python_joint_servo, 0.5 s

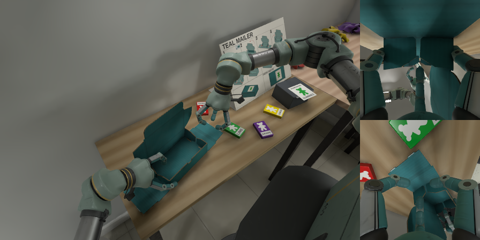R joints 94 47 -101 101 -102 80 91, 502 -194 66, 0 29 -96, -45 86 26, 44, tips 0 -30 133, 26 15 133, -26 15 133. L joints 60 42 -68 95 -88 62 50, 512 54 55, 2 -82 -57, 86 31 -41, 87, tips 0 73 145, 61 -42 147, -7 -4 138. Torso joints 363. Base. Camera 200 252 675, 49 -46 -74, -71 -70 -4
right.servo_j([1.634, 0.827, -1.770, 1.768, -1.775, 1.389, 1.595])
right.gripper.move(0.044)
right.move_thumb(0.000, -0.030, 0.133)
right.move_index(0.026, 0.015, 0.133)
right.move_middle(-0.026, 0.015, 0.133)
left.servo_j([1.051, 0.726, -1.193, 1.663, -1.527, 1.080, 0.875])
left.gripper.move(0.087)
left.move_thumb(0.000, 0.073, 0.145)
left.move_index(0.061, -0.042, 0.147)
left.move_middle(-0.007, -0.004, 0.138)
torso.move(0.363)
base.move(0.000, 0.000, 0.000)

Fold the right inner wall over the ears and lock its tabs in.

right.servo_j([1.578, 0.812, -1.811, 1.683, -1.823, 1.382, 1.961])
right.gripper.move(0.045)
right.move_index(0.026, 0.016, 0.133)
left.servo_j([1.039, 0.714, -1.197, 1.639, -1.528, 1.072, 0.862])
left.gripper.move(0.072)
left.move_thumb(0.000, 0.053, 0.148)
left.move_index(0.038, -0.013, 0.149)
left.move_middle(-0.006, -0.004, 0.138)
torso.move(0.364)
